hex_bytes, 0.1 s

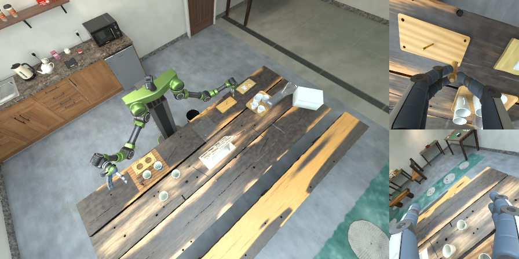R -621 1174 181, 37 51 -78, -91 37 -19, 126, tips 0 -75 146, 12 74 147, -12 74 147. L 398 1660 1382, 5 99 -10, 63 5 78, 5, tips 0 12 144, 12 -10 146, -12 -10 146. Base. Camera 1850, -6 89 46, 100 6 0

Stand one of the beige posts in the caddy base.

8008008008008008000008008008008008008008008008008828458807F4831833FFF800800800800800800800800800800800800
